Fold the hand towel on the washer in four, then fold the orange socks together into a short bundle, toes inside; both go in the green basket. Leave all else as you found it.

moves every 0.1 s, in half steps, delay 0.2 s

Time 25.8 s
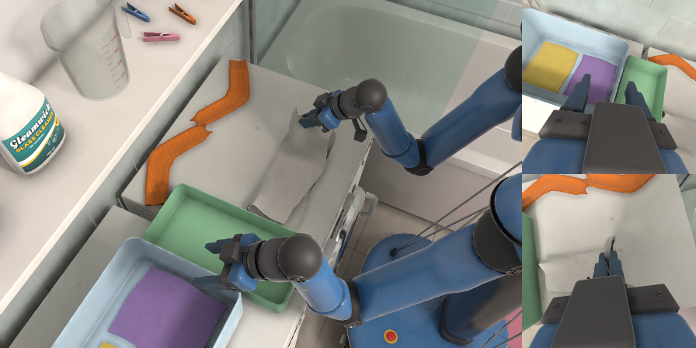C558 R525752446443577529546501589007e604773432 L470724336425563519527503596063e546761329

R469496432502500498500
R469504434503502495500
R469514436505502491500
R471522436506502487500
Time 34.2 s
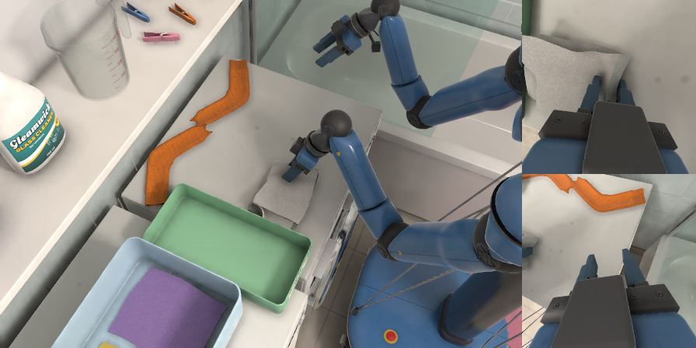C558 R539752505431572495493500600046e614770469 L517783425455589498536520591032e581772370

L491506483500498500490
L494506487500500498490
L497508492500500498492
L497508494500500500493
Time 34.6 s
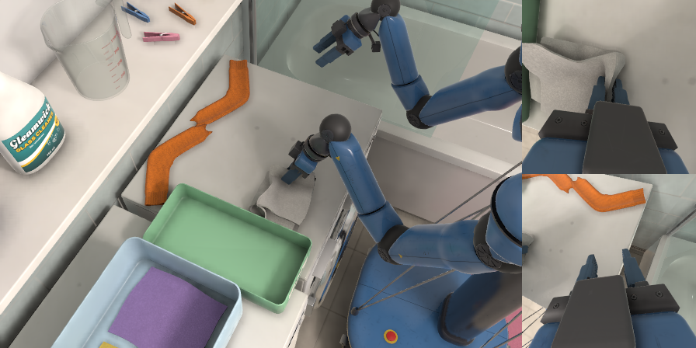C558 R539752505431572495493500600046e614770469 L515783422455589498536520591014e581773368

L497508496500500500493
L498508498500500498494
hold
hold
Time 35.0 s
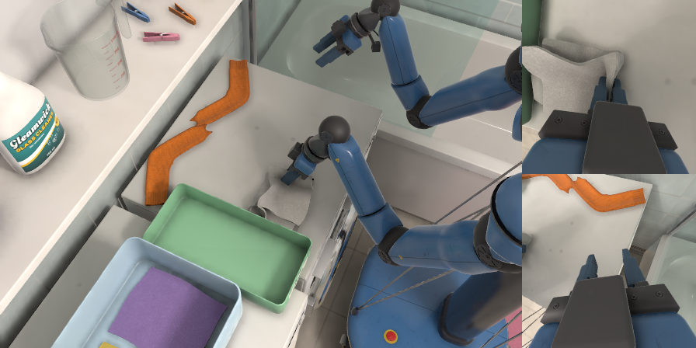C558 R539752505431572495493500600046e614770469 L515783421455589498536520591013e581773367

hold
L497494496500500502500
L493482493501502504500
L488462488501504506500
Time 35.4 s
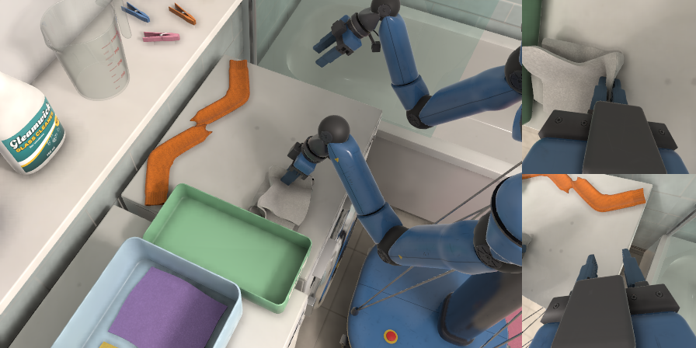C558 R538752505431572495493500600046e614770469 L515782421455589498536521591012e581773368

L485442482502508510500
L480422479505512515500
L476410478503516520500
L474412478499524520500
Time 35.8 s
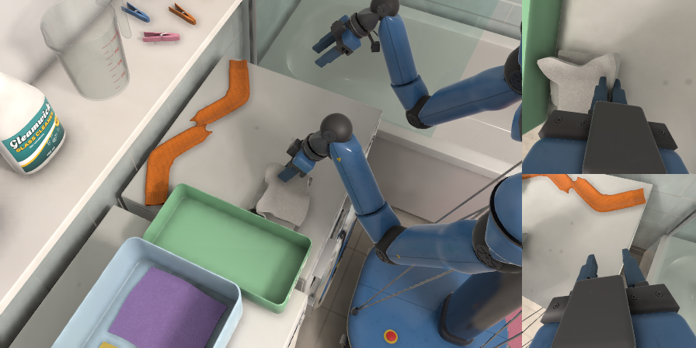C558 R538752505431572495493500600046e614770469 L512772418450587502539521589012e579772368

L470416479495532519500
L466420479491540520500
L466424479487544520500
L466424479483546523500
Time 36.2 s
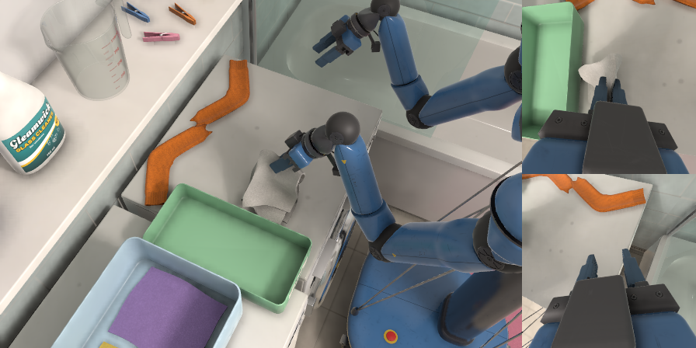C558 R538752505431572495493500600046e614770469 L506753414439578513553528580011e575770369

L466428477483546523500
L461438472481546521500
L454450465479546520500
L448466456479546518500
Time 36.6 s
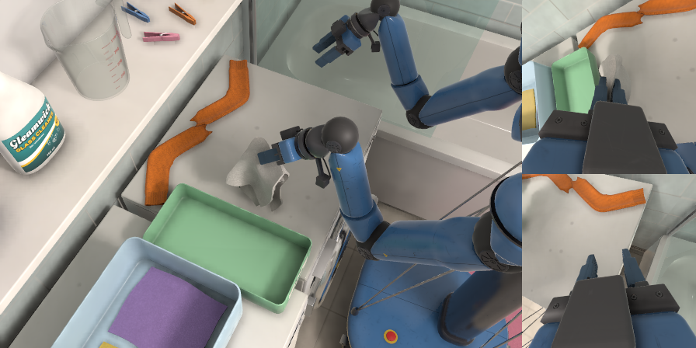C558 R538752505431572495493500600046e614770469 L498737409434570526571547553011e567767369

L443478446478546514500
L440488441478548512500
L439494437481548509500
L439496437483548509500
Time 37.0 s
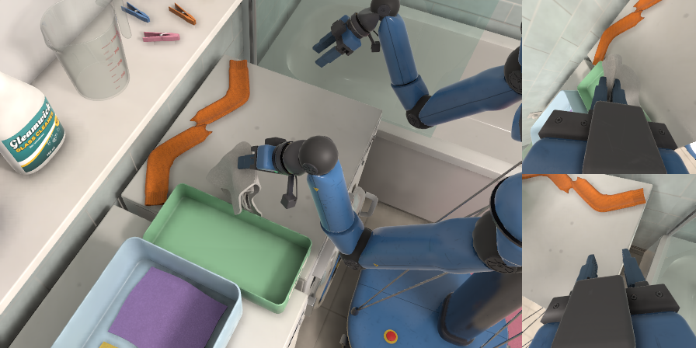C558 R538752505431572495493500600046e614770469 L486730399437568538577561518011e556763362

L439494437487548508500
L446494444491544506500
L458496452492538503500
L470498466494526503500
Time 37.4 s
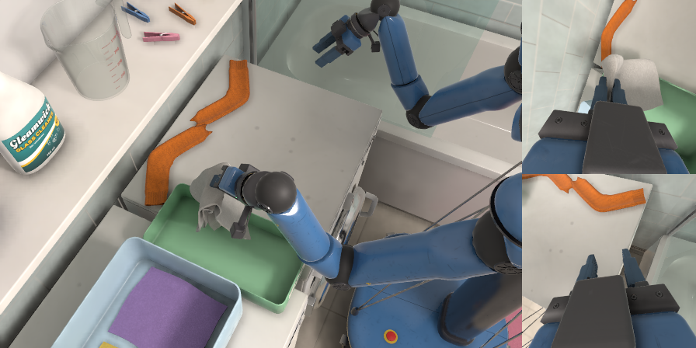C558 R538752505431572495493500600046e614770469 L472730385449569551573566483011e544758348

L483498481497516505500
L492496491
hold
hold
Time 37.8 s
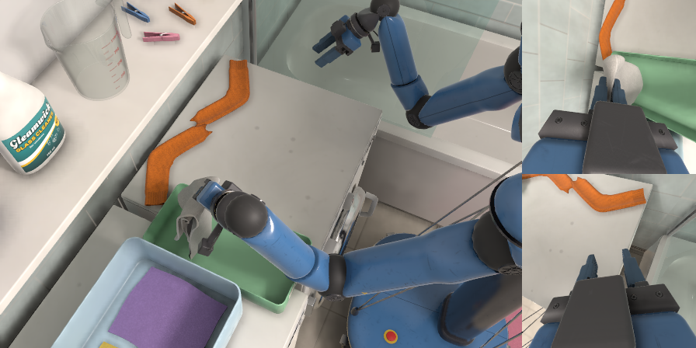C558 R538752505431572495493500600046e614770469 L466729378457570558567567469011e538753341

hold
L500500500500502500500
hold
hold
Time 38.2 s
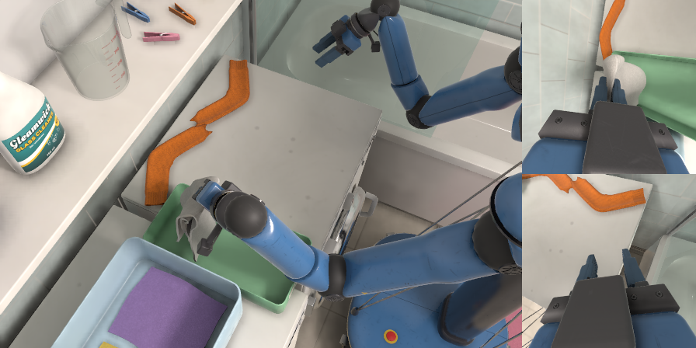C558 R538752505431572495493500600046e614770469 L466729378457570558567567469011e538753341

L502500500
hold
hold
hold
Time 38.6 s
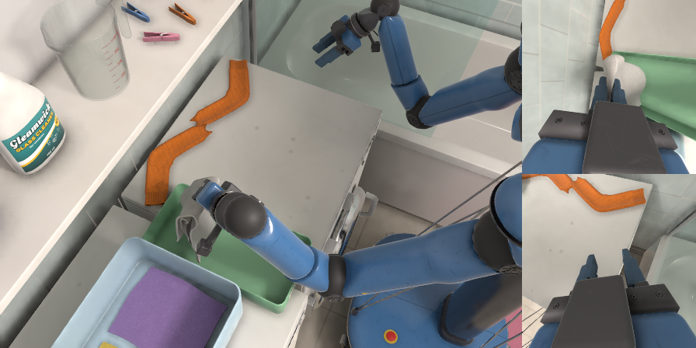C558 R538752505431572495493500600046e614770469 L466729378457570558567567469011e538753340

hold
hold
hold
hold
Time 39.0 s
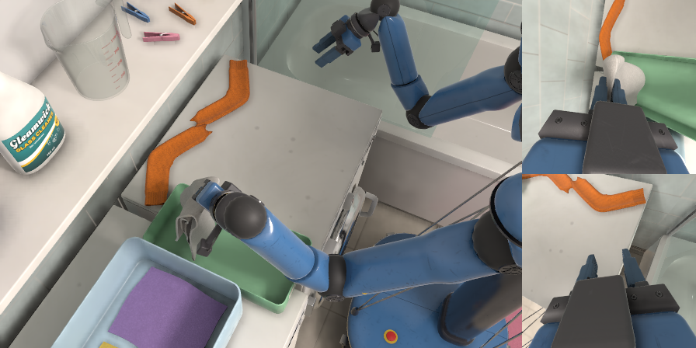C558 R538752505431572495493500600046e614770469 L466729378457570558567567469011e538753340

hold
hold
hold
hold
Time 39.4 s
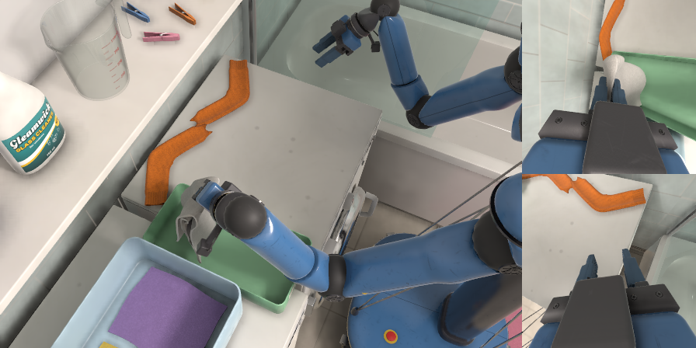C558 R538752505431572495493500600046e614770469 L466729378457570558567567469011e538753340

hold
hold
hold
L500510500496500501500
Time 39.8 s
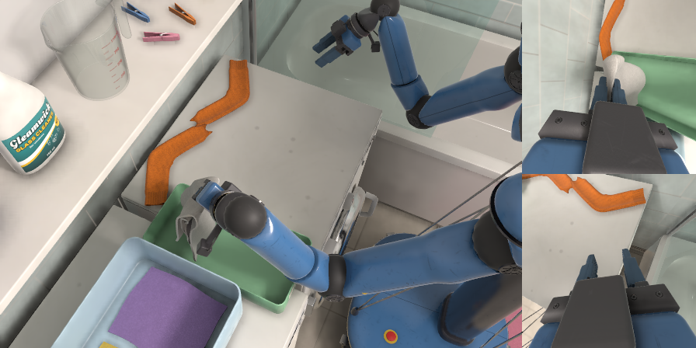C558 R538752505431572495493500600046e614770469 L466729378457570558567567469011e538753340

L500526500492496499500
L498546500486492498500
L498564500481490497500
L506574497479490495500
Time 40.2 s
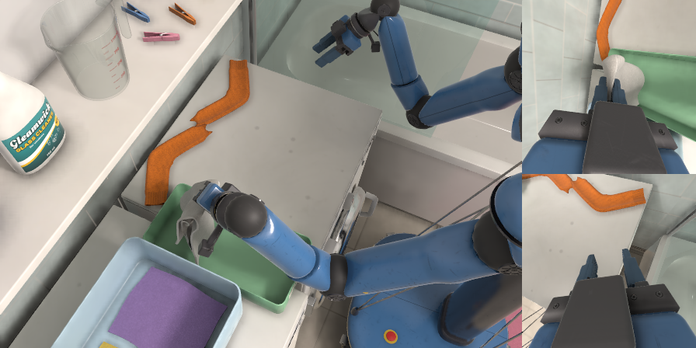C558 R538752505431572495493500600046e614770469 L466733378456572554568565468011e539754341

L515574492481492493500
L528568485484494488500
L540564481488496488500
L547558478492498491500
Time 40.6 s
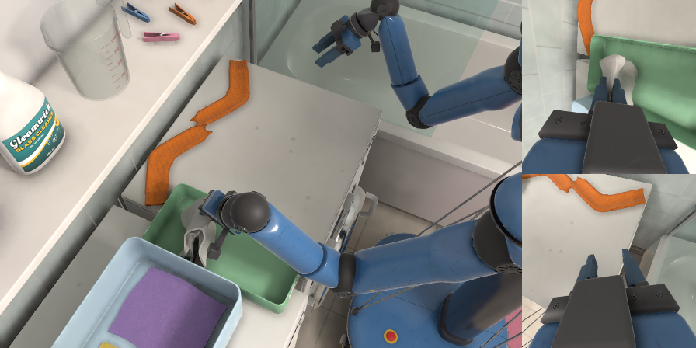C558 R538752506431572495493500600046e614770469 L468749377457581540573557464011e546760344

L553552475495500495500
L553546475496500499500
L555542475496500499500
L555542475495500497500
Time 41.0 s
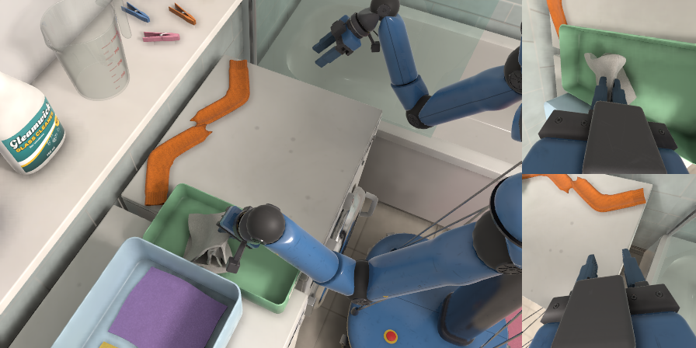C558 R538752505431572495493500600046e614770469 L478762372460585535577552462011e556768343

L553540475495500497500
L549536476495500497500
L545532478495500497500
L540526481495500497500
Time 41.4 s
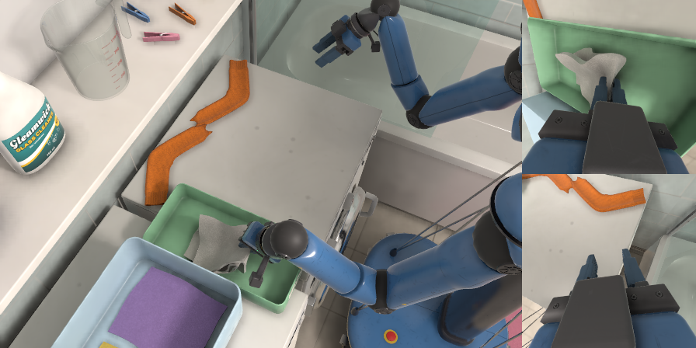C558 R538752505431572495493500600046e614770469 L490771367461586533577550461011e569775340

L534520484
L525514490497500496500
L515508493
L508504497
